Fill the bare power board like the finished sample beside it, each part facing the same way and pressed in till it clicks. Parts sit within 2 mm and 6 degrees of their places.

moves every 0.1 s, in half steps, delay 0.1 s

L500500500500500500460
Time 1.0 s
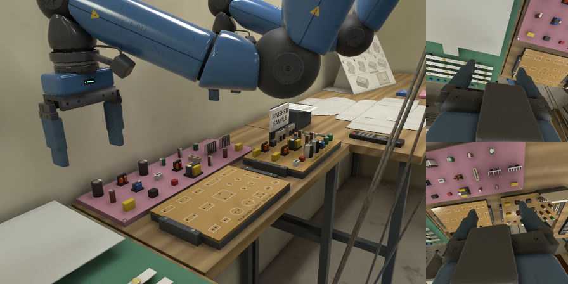C520 R506551483500600500559500581094e581514468 L448551382500600500559500581094e524517376

R506500501 L506500503500500500460
R516502501 L513502506500500500460
R540508503 L530510515500500500460
R570514504 L550518527500500500460
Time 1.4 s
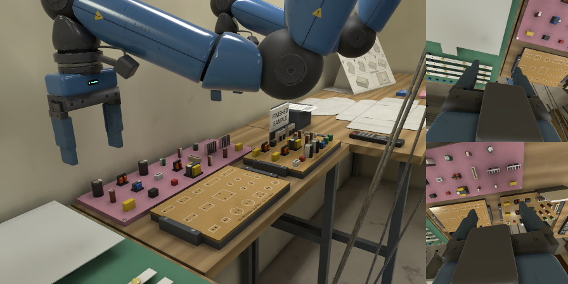C520 R510552483500600500559500581094e585516467 L451552384500600500559500581062e527518376

R590520505 L565522535
R598524506 L573522538
R598526506 L573520538
R596522506 L573516538
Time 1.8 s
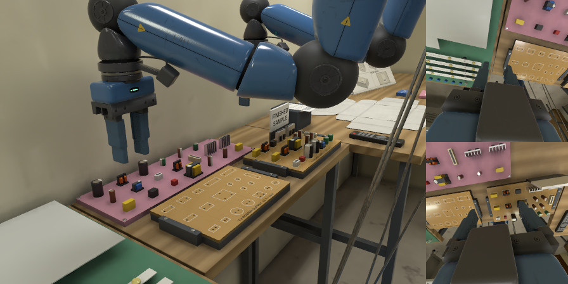C520 R531557485500600500559500581094e605522464 L467557393500600500559500581037e541522376

R596516506 L571512538
R596510506 L569510538
R598504506 L571506538
R598500506 L573504538
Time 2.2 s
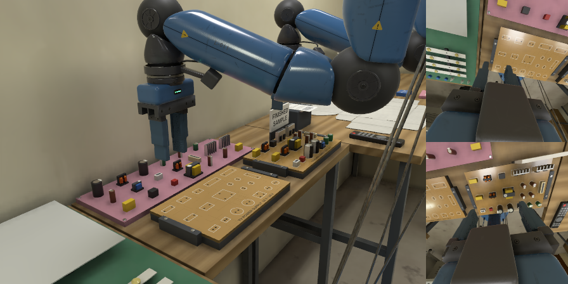C520 R553560486500600500559500581094e625524459 L482560401500600500559500581037e554523374

R599502504 L573502538
R599506504 L571502538
R596506506 L571504538
R596504506 L571506538
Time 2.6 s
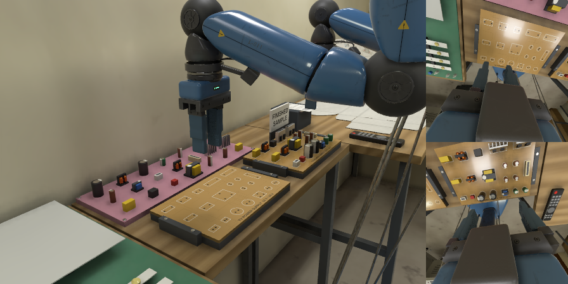C520 R575560487500600500559501581094e642521448 L499560410500600500559501581037e564523369

R594504506 L569504538
R588502507 L565502535
R568502505 L550502527
R542500503 L530500517
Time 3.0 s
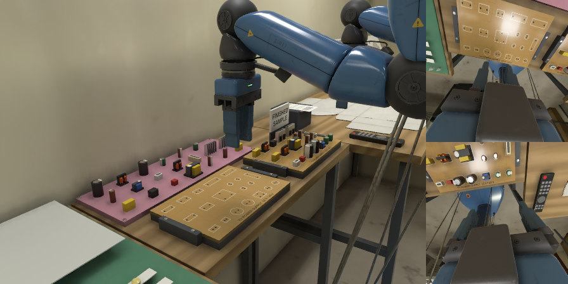C520 R594561489499600500559501581094e648515432 L513561417499600499559501581037e568523363

R520500501 L513500508
hold
L500500502
hold
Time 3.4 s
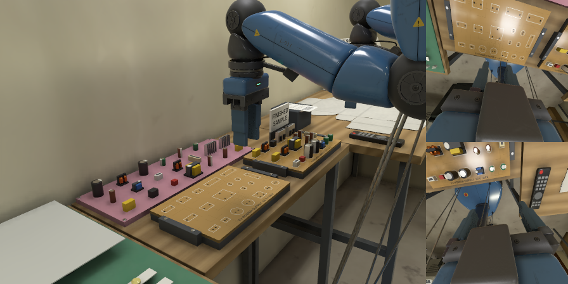C520 R596561489500600500559500581094e648514429 L514561418500600500559500581037e568523363

hold
B503503498
B510509493
B517515488
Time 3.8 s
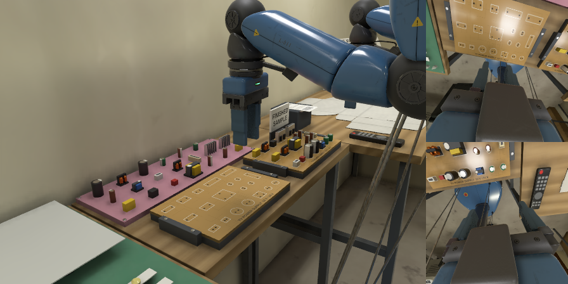C520 R596561489500600500559500580094e646514428 L513560419500600500560500580037e565523363

B518515488
B511509493
hold
hold
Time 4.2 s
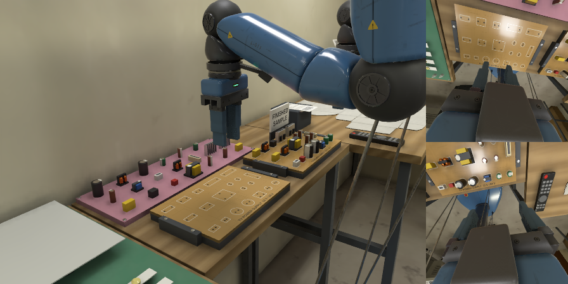C520 R587561488501600500561499579094e640514427 L503562421501600500561499579037e557523363

hold
hold
hold
hold
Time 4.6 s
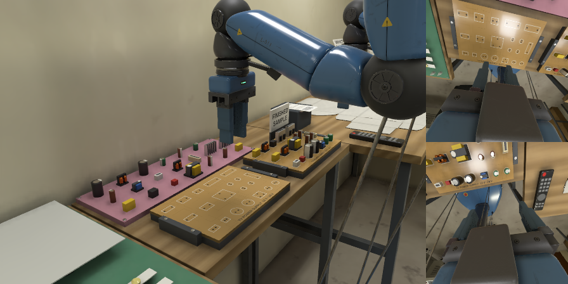C520 R592561488500600500561500579094e641514427 L508560421500600500561500579037e558523363

hold
hold
hold
hold
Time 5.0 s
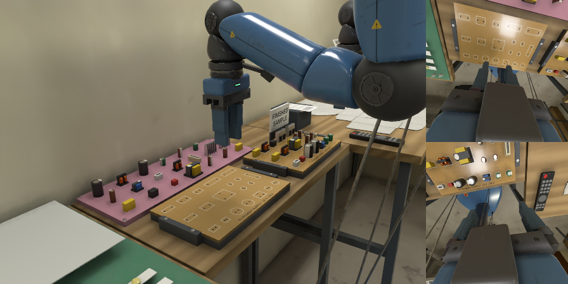C520 R590561488500600500561500579094e640514427 L506561421500600500561500579037e557523363

R502506500e500506500 L502504500e500506500
R498520500e500522500 L498522500e500522500
R496536499e500536500 L496538499e500536500
R498546500e500540498 L498548500e500542498
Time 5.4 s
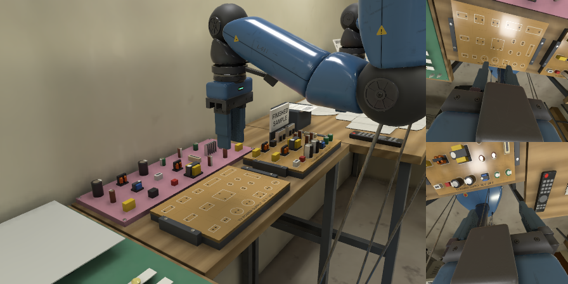C520 R590566488500600500561500579094e640518427 L506566421500600500561500579037e558527363

R500548500e500540498 L500548500e502540498
R502544500e500540500 L502542500e500540498
R502532500e500540500 L502530500e500540502
R500516500e500530502 L500514500e498528502
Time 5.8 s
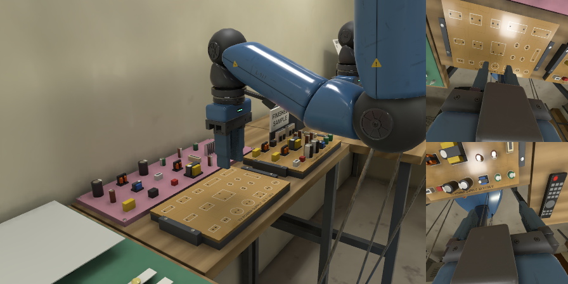C520 R590575488500600500561500579094e640528427 L506575421500600500561500579037e558536363

hold
hold
hold
hold
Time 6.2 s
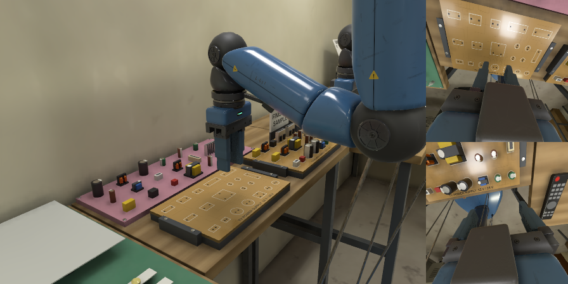C520 R590576488500600500561500579094e640529427 L506576421500600500561500579037e558537363

hold
L494500501500498500500
L467500505500494500500
L438500510502488502500
R500500500 L410500515502484502500
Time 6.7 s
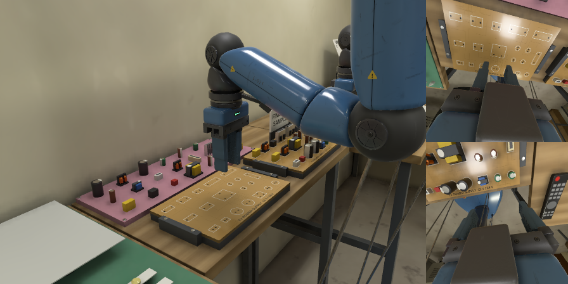C520 R590576488500600500561500579094e640529427 L501576421500600500559500581037e554538368

L391500518501484504500
L383500519501484504500
L381500519501482504500
L381498519501482504500
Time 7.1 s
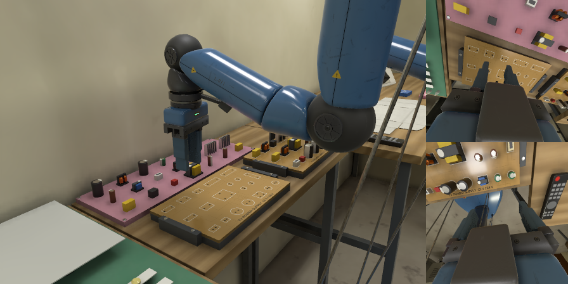C520 R590576488500600500561500579094e640529427 L477576425498600501548500588037e538537381

L383498519503484505500
L384502517503484507500
L384508517501482506500
L388524518501482504500
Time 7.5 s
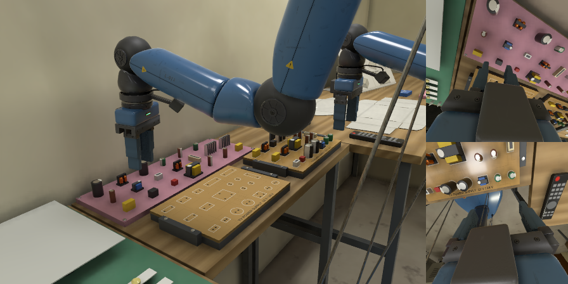C520 R590576488500600500561500579094e640529427 L451576429494600502536500593037e519532390

L398536517501484504500
L429536512499488504500
L463530506499492504500
L486516502
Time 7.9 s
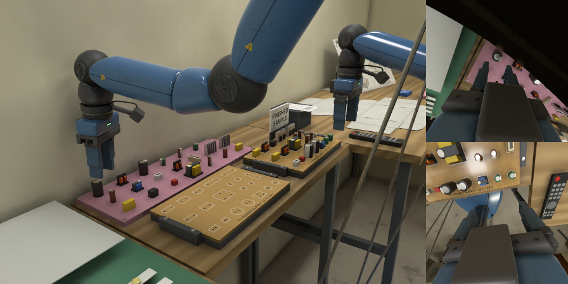C520 R590576488500600500561500579094e640529427 L432584432493600502525500597037e507525395

L498504502
hold
L502500500
L500502500
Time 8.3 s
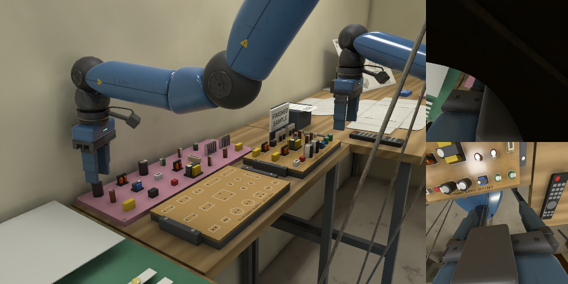C520 R590576488500600500561500579094e640529427 L431585432491600502524500597037e507525395

L500514500
L500526500
L500530500
L500526500
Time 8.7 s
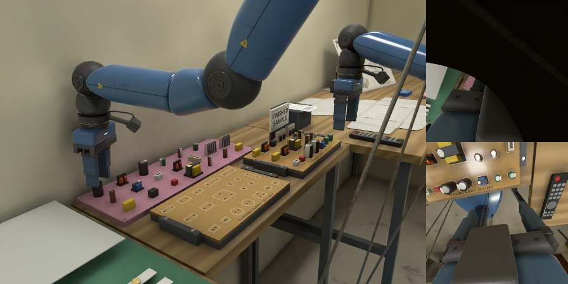C520 R590576488500600500561500579094e640529427 L430589432491600502524500597037e506525395

L500518500
L500508500
L500502500
L502500500500500500484
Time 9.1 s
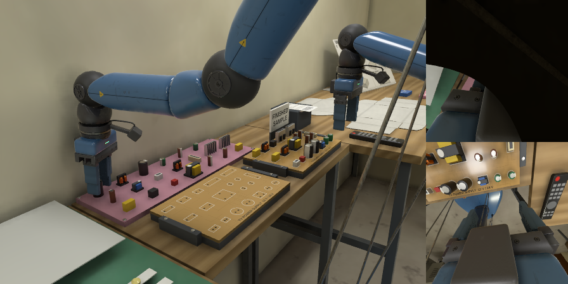C520 R590576488500600500561500579094e640529427 L430592433491600502524500597037e506525395

hold
L500500500
hold
hold
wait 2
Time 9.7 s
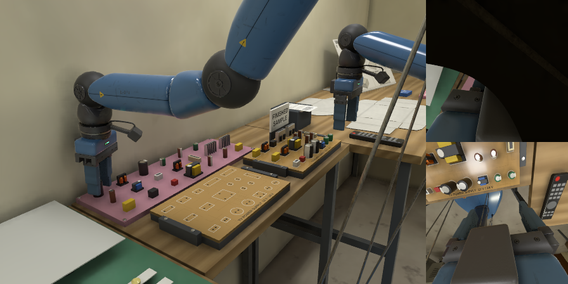C520 R590576488500600500561500579094e640529427 L430592433491600502524500597030e506525395

hold
hold
L500500500500500500496
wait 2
L502484498500502500500
L507468497500510500490
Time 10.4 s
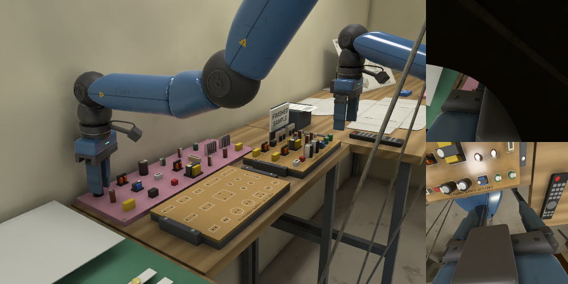C520 R590576488500600500561500579094e640529427 L431591432491600502525500597024e506525395

L526454492500540500500
L551444484500572500500
L573448476500592500500
L590460470500604498500
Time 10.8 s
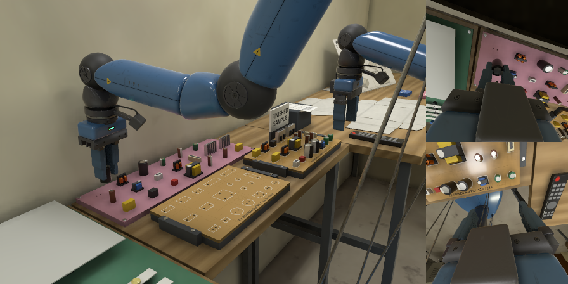C520 R590576488500600500561500579094e640529427 L441580429493600506567500574023e516531390

L596478469498606498500
L596494469498606500500
L596502469500608500500
L597502467500608498500
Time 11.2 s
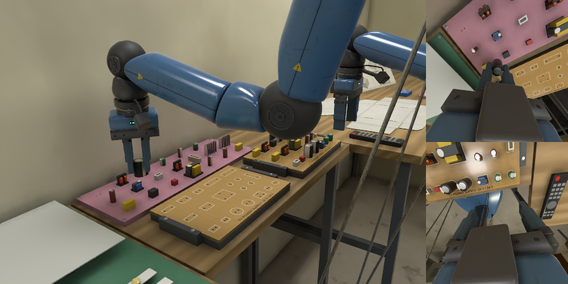C520 R590576488500600500561500579094e640529427 L462577422499600509600501501023e532536382

L597500467498606498500
L597500467498606500500
L595500465500606500500
L595500465500606498500
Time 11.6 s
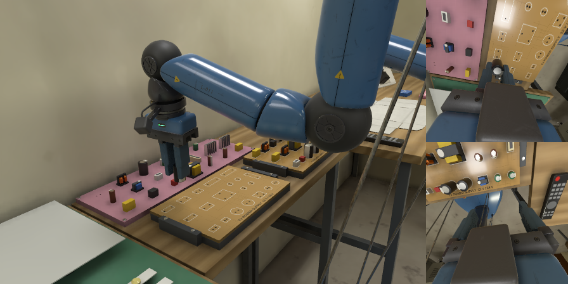C520 R590576488500600500561500579094e640529427 L484577415506600506569500427023e548538374

L593502467500606498500
L589502466500604500500
L574506472500594500500
L554514481500580500500
